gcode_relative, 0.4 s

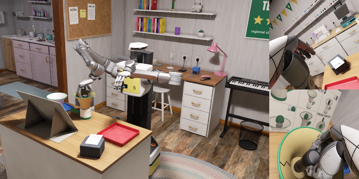R 615 -112 178, 0 0 -100, 72 -70 0, 34, tips 14 25 133, 26 75 135, 6 75 134, -11 47 60. L 623 190 298, 49 8 -87, -85 -15 -50, 93, tips 10 3 134, 25 -106 136, 7 -105 135, -11 -107 131. Base. Camera 2043 1040 881, -84 -43 -33, -47 88 3

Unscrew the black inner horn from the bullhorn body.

T1 G91 G1 X-0.6 Y-0.2 Z0.3 A0.2 B0.0 C45.8 S19.0
T2 G91 G1 X0.2 Y-0.9 Z0.0 A0.0 B0.0 C0.0 S93.1
